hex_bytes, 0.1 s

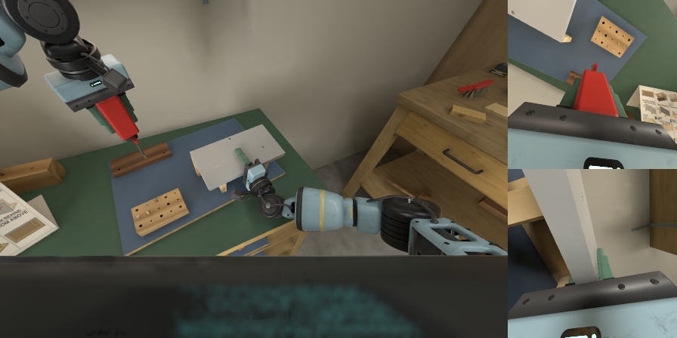R -51 454 446, -52 -18 84, 9 -98 -15, 18. L -298 256 355, -8 99 14, -69 5 -73, 42. Base. Head 0 50. Camera 583, 0 77 64, 100 0 0

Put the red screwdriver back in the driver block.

800800800800800800FEE800800800800800800B58800800800800800
